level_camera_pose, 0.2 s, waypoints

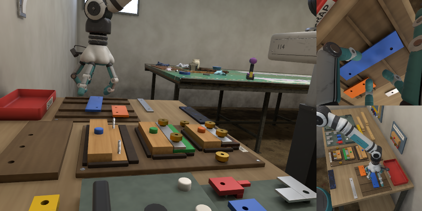R -193 149 766, 0 100 0, 98 1 19, 59, tips 0 -37 139, 113 -37 129, 22 31 139, -22 30 139, -113 -37 129. Base. Camera 195, 2 23 97, 100 -8 0
R452537441500600500598501519059t500500500i500500500m500500500r500500500l500500500 B500500500

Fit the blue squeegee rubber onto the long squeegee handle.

R452542441500600500598500519059t500500501i499500500l499501499
